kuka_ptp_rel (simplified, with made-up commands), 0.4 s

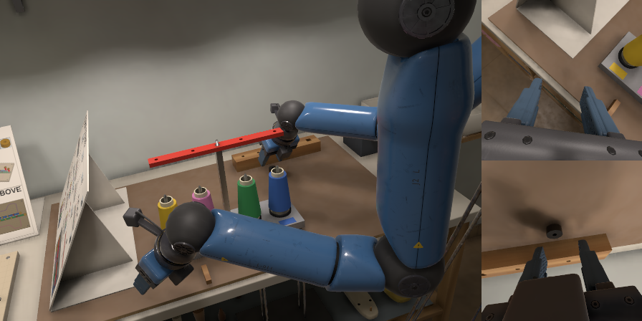R joints -26 29 58 -21 -58 -138, 678 0 62, 57 -6 -82, 15 99 4, 46. L joints 49 -10 118 19 -74 150, 398 477 118, 58 20 -79, 32 -95 0, 54. Torso joints 733. Base. Camera -212 606 694, 75 -43 -51, -54 -83 -10

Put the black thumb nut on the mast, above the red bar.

R: PTP_REL {A1 0.33, A2 0.35, A3 -2.15, A4 -1.32, A5 1.99, A6 -1.12}
L: PTP_REL {A1 -0.06, A2 -0.01, A3 0.02, A4 -0.05, A5 0.01, A6 0.05}
